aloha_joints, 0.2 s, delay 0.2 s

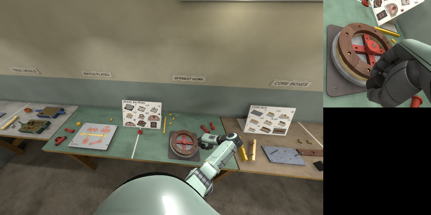R joints 60 28 70 37 -101 -93, 444 -402 124, 0 -1 -100, 78 63 0, 25, tips 19 35 148, 31 79 150, 7 80 149, -14 51 67. Torso joints 823. Base. Head -9 45. Camera 110 -12 955, 70 -11 -71, -15 -99 0
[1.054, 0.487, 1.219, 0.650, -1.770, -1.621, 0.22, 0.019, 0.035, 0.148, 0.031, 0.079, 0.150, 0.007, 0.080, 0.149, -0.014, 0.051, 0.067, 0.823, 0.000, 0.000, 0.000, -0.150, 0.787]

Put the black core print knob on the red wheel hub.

[0.902, 0.515, 1.199, 0.652, -1.866, -1.721, 0.09, 0.024, 0.074, 0.132, 0.028, 0.058, 0.143, 0.007, 0.060, 0.141, -0.014, 0.051, 0.067, 0.823, 0.000, 0.000, 0.000, -0.150, 0.787]
